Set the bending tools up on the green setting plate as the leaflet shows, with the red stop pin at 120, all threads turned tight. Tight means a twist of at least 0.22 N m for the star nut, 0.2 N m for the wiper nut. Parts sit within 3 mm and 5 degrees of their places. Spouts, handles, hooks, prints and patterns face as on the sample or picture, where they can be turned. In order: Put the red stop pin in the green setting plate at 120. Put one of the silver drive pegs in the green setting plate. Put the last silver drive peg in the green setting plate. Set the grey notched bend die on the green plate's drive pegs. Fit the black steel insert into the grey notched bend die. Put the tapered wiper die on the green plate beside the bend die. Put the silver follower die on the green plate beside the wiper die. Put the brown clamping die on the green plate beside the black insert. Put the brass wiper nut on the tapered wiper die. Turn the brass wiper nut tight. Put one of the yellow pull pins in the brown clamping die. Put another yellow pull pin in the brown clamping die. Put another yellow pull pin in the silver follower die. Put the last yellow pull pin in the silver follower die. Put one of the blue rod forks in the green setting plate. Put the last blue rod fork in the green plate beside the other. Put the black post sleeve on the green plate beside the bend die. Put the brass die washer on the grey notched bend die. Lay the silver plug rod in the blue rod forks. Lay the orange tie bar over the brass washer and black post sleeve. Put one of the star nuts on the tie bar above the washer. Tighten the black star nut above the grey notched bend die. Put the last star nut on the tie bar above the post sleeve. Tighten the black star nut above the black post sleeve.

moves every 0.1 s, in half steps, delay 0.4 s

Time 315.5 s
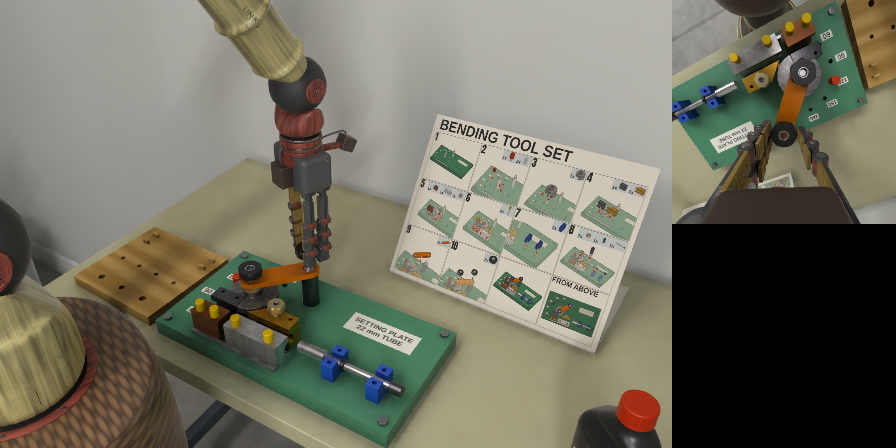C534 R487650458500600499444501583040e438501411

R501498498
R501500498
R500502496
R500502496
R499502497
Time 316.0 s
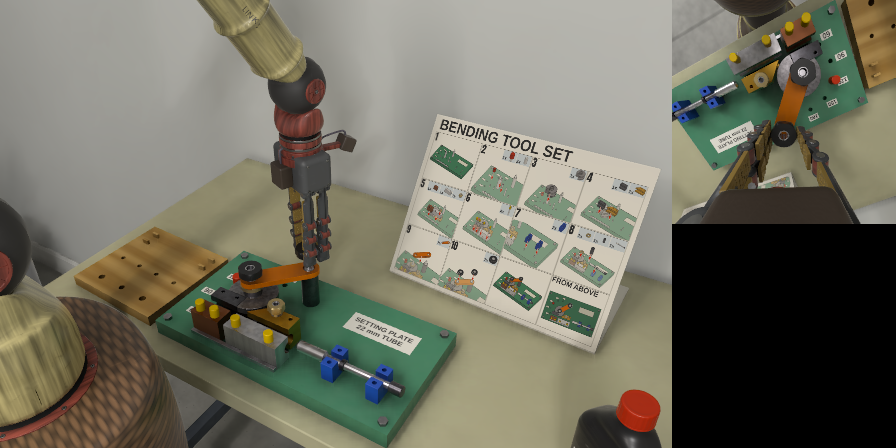C534 R487649458500600500445501583040e438501411

R499504497
R499506497
R499508497
R499506497
R500504496
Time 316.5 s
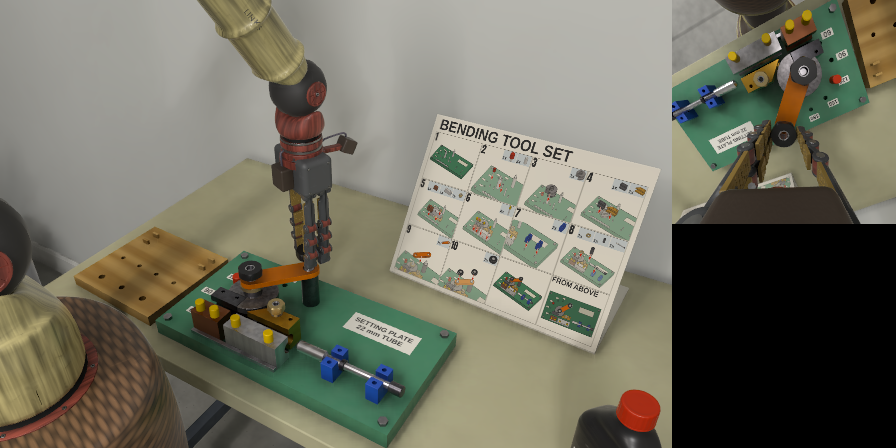C534 R487651458500600500445501583040e438502412

R497500496
R499500497502500501500
hold
hold
R499498497502528501500
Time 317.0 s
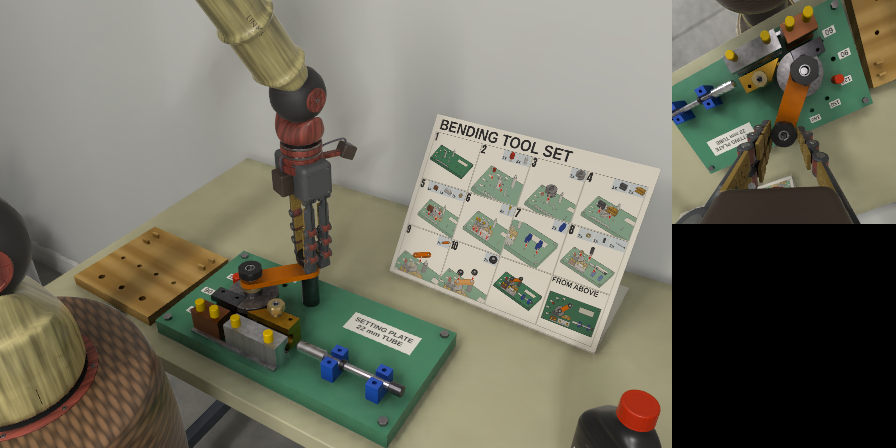C534 R487653458501600499445501583040e439503413

R499498497500560500500
R499498497500588500500
R499498497502604501500
R499498497500612500500
R499498497500614500500
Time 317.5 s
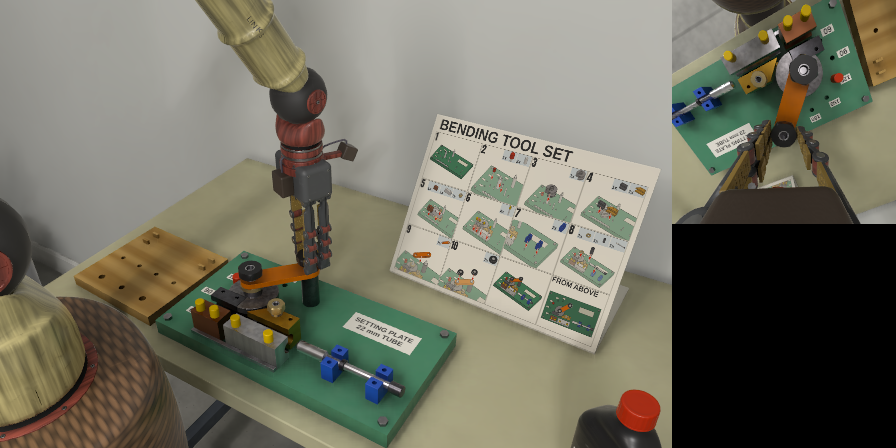C534 R487653458500600500451500587040e439503413

R499498497500614500500
R498498499500614500500
R498498499501614498500
R498498499501614498500
R498498499502614501500
